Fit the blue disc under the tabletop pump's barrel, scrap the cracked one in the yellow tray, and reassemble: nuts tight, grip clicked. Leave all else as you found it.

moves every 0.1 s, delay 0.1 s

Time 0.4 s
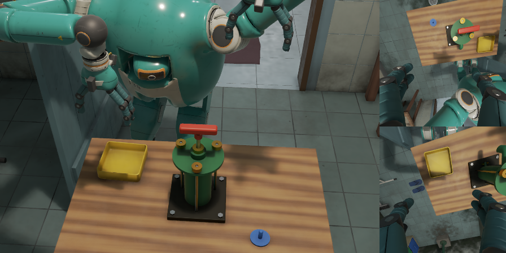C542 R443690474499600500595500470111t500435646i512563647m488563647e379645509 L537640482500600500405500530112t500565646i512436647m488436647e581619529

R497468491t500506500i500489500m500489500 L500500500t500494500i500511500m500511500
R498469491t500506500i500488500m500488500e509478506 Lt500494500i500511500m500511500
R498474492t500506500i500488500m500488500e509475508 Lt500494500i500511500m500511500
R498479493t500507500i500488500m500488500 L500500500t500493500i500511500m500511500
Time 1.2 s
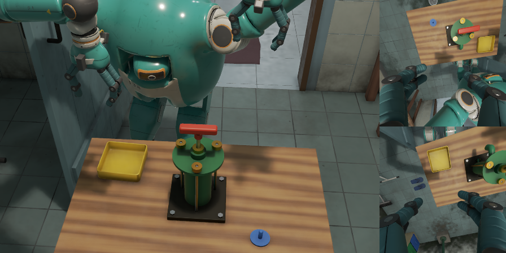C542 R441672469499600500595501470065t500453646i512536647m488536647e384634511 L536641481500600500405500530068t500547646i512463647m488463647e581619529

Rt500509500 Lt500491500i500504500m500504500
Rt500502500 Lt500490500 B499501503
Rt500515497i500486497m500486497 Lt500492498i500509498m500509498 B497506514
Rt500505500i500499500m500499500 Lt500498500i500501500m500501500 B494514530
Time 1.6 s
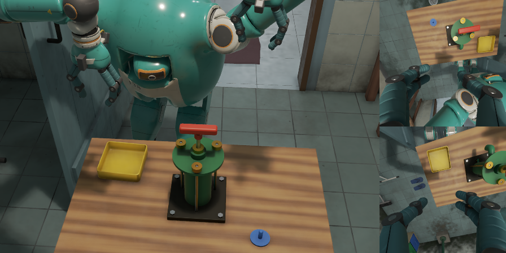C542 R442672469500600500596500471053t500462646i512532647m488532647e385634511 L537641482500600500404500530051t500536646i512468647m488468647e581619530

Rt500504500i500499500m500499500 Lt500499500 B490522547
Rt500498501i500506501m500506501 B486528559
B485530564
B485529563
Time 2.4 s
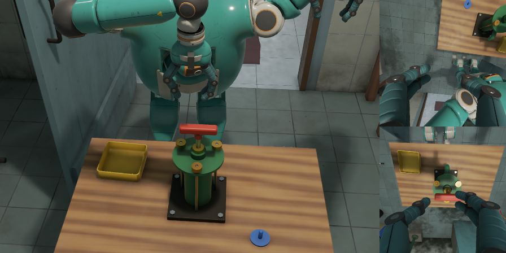C542 R497672470499600500600501499047t500467645i512532646m488532646e430634493 L585641510500600500400500501048t500534646i512468647m488468647e613619568

hold
hold
hold
hold
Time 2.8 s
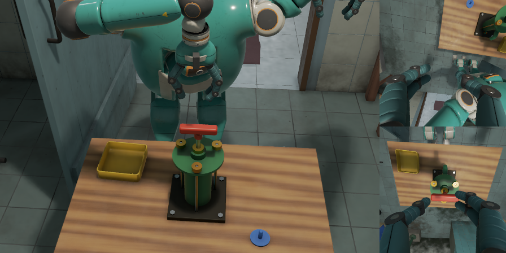C542 R500672470499600500600501501047t500467645i512532646m488532646e433634492 L587641512500600500400500499048t500534646i512468647m488468647e614619571

hold
hold
hold
hold
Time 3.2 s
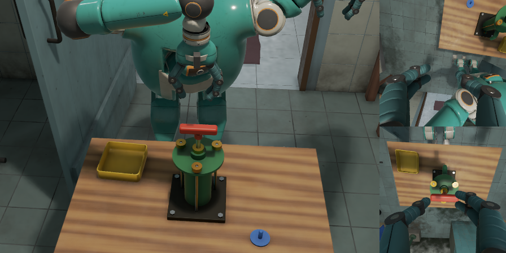C542 R500672470499600500600501501047t500467645i512532646m488532646e433634492 L587641512500600500400500499048t500534646i512468647m488468647e614619571

R501501499499500500500
R502502498497501501500
R502504496495502501500
R504505494493503501500
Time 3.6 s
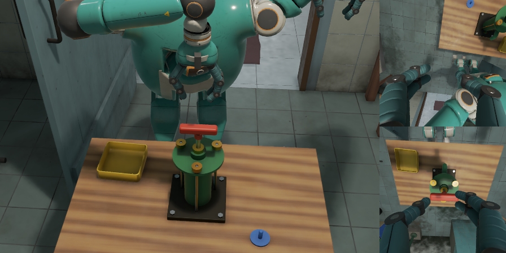C542 R501672469499600497600501500047t500467645i512532646m488532646e433634492 L587641512500600500400500499048t500534646i512468647m488468647e614619571

R505505492492503501500
R507506491490503501500
R508506490487503501500
R509506489485503500500
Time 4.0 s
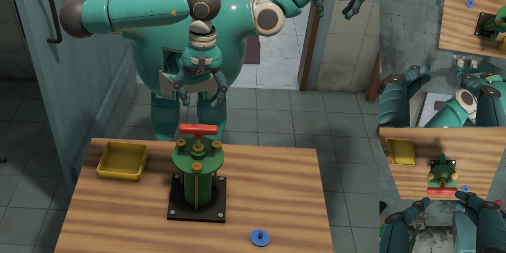C542 R503675466497599486600503496047t500467645i512532646m488532646e435633493 L587641512500600500400500499048t500534646i512468647m488468647e614619571

R511506488484503499500
R513505487483503498500
R516503488481502497500e506501499
R519502489480500496500
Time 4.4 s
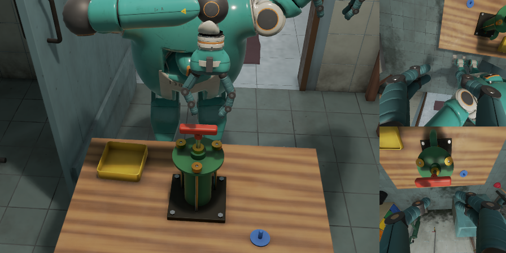C542 R508677459497592460600499491047t500467645i512532646m488532646e437632493 L587641512500600500400500499048t500534646i512468647m488468647e614619571

R522500491479498494500
R525498493478496492500
R529496497478494491500e508497502
R533494501479492489500e508497502
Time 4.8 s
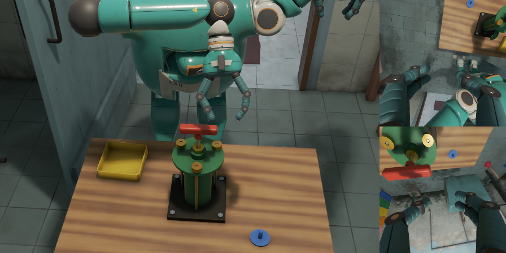C542 R519676455507575434599488497047t500467645i512532646m488532646e440633493 L587641512500600500400500499048t500534646i512468647m488468647e614619571

R536491505480489486500e506495503
R538488507481485483500e502495503
R538484507484482482500e497494503
R534479503487480482500e490494503
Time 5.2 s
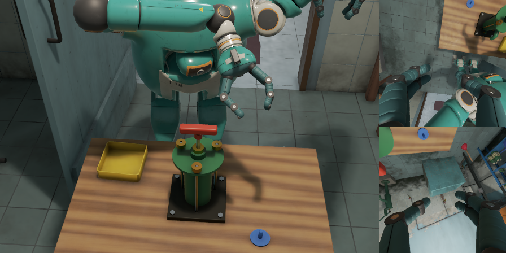C542 R535671457534549420593469521047t500467645i512532646m488532646e443631494 L587641512500600500400500499048t500534646i512468647m488468647e614619571

R526477500491480483500e484491505
R518479498494480486500e481491506
R512479497495480489500e479490507
R506483498497481492500e479491507
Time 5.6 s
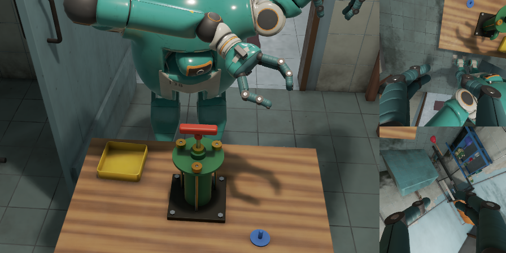C542 R547662457565527429573454550047t500467645i512532646m488532646e438627496 L587641512500600500400500499048t500534646i512468647m488468647e614619571

R501486499499482494500e479491508
R495492500500482497500e479492509
R489497500502482500500e478492510
R483502499504484503500e478492510
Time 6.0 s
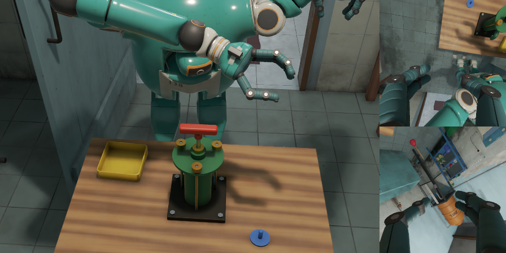C542 R547657458583521449554451568047t500467645i512532646m488532646e429623500 L587641512500600500400500499048t500534646i512468647m488468647e614619571

R477508499506486506500e479492511
R472514501507487509500
R471517504507487512500
R474518507506486515500e489495508
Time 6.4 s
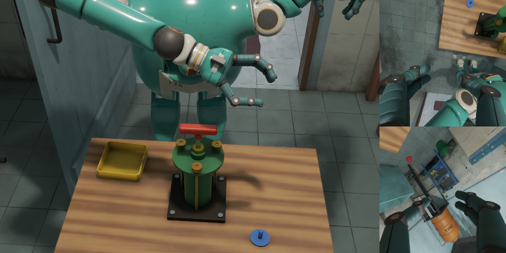C542 R536661458589534469545449574047t500467645i512532646m488532646e420620504 L587641512500600500400500499048t500534646i512468647m488468647e614619571

R480517511503484517500e495498503
R486517514500482519500e502499500
R492514517497481519500e509500497
R495513516495480520500e513501495
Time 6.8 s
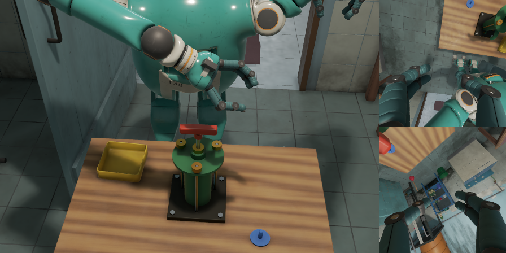C542 R528669464582556492537457582047t500467645i512532646m488532646e417619506 L587641512500600500400500499048t500534646i512468647m488468647e614619571

R495511513494481520500e516502493
R493510510494482520500e517503493
R490509506494484519500e516503493
R487507502495487519500e515503494
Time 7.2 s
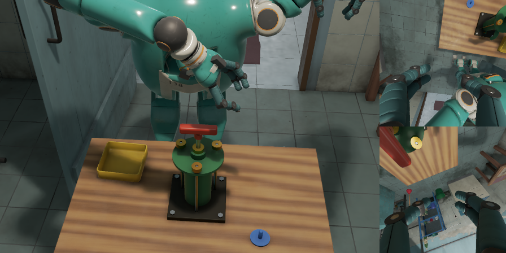C542 R525674469563578506523474594047t500467645i512532646m488532646e423620503 L587641512500600500400500499048t500534646i512468647m488468647e614619571

R485505499495489519500e515504494
R483505497495491518500e514504495
R483502494495493517500e513503496
R483501494496494516500e512503496
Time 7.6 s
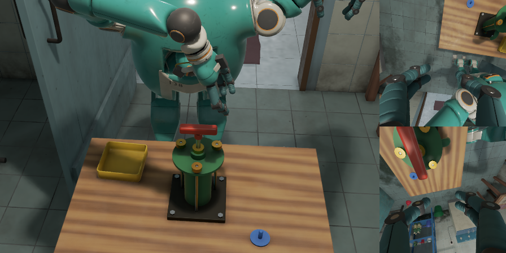C542 R519676469542591507514485598047t500467645i512532646m488532646e429621501 L587641512500600500400500499048t500534646i512468647m488468647e614619571

R484499493496495515500e511504496
R485498493496497513500e510503497
R486497493497498512500e509503497
R487497494498499511500e509503497
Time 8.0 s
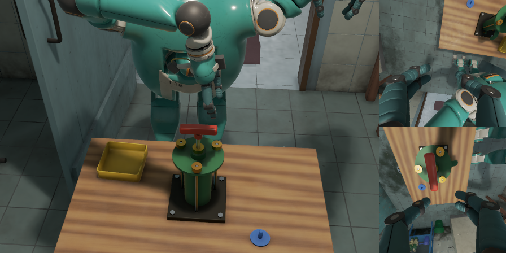C542 R510676465518598503510495599047t500467645i512532646m488532646e434623499 L587641512500600500400500499048t500534646i512468647m488468647e614619571

R488497495498499510500e508502498
R490498496498499508500e507502498
R492497496498499507500e505501499
R493497497499500505500e504501499
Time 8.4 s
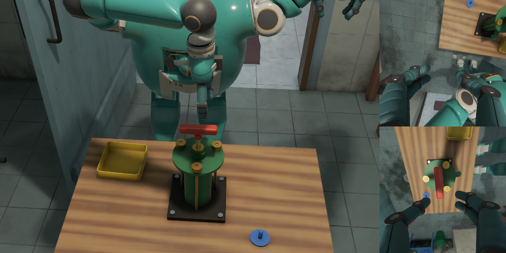C542 R505675463505600501509499600047t500467645i512532646m488532646e437624498 L587641512500600500400500499048t500534646i512468647m488468647e614619571

R495497498499500504500e503501499
hold
hold
hold
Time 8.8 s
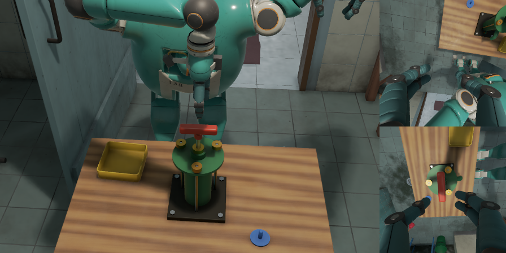C542 R503674462500600500508500600047t500467645i512532646m488532646e438624498 L587641512500600500400500499048t500534646i512468647m488468647e614619571

hold
L501500500
L504501499499502501500
L507502497498504503500e506506502
R500500500 L510502496497505504500e507508503
L512503495496506504500e509510503
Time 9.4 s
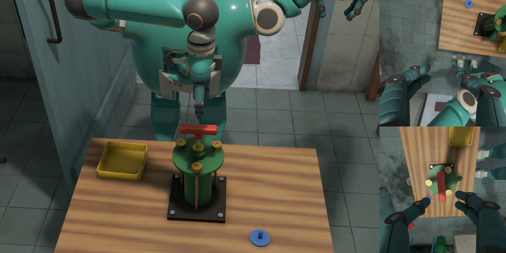C542 R503674462500600500508500600047t500467645i512532646m488532646e438624498 L588641511499600499400499501048t500534646i512468647m488468647e616620571

L513505493495508505500e512514502
L515506491494510506500e514516501
L516508489493512506500e515519499
L516510487493513506500e516521497
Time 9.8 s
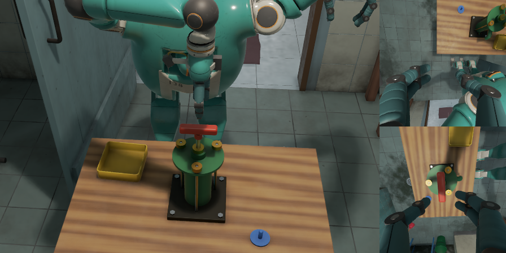C542 R503674462500600500508500600047t500467645i512532646m488532646e438624498 L594643508489599492401491514048t500534646i512468647m488468647e621626572

L515512484492515505500e515522494
L514513481491517505500e515522491
L510515478491519505500e514523487
L506515475490521504500e513523483
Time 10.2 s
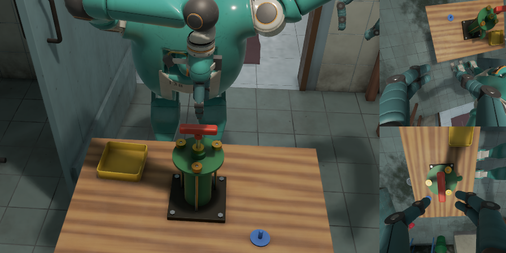C542 R503674462500600500508500600047t500467645i512532646m488532646e438625498 L600648501478596484408485537048t500534646i512468647m488468647e627635569

L502516472490522502500e510522479
L497515469489524501500e508520476
L492515467489525500500e505518472
L486514466489526498500e501514470
